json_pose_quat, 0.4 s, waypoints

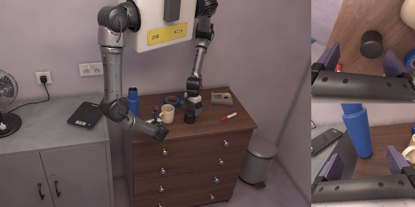R 1 -48 149, -98 10 -18, 11 99 -3, 94. L 39 256 115, 10 -1 -99, -99 -9 -10, 94. Base. Camera 1076 -729 1227, -65 45 -61, 54 84 4
{"right": {"position": [0.001, -0.048, 0.149], "rotation": [0.640, -0.049, -0.766, -0.024], "gripper": 0.094}, "left": {"position": [0.039, 0.256, 0.115], "rotation": [0.029, -0.736, 0.676, -0.041], "gripper": 0.094}, "base": [0.000, 0.000, 0.000]}

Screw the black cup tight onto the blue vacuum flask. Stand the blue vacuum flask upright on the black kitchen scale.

{"right": {"position": [-0.059, -0.056, 0.121], "rotation": [0.654, -0.030, -0.755, -0.028]}, "left": {"position": [0.013, 0.272, 0.098], "rotation": [0.002, -0.751, 0.661, 0.001]}}
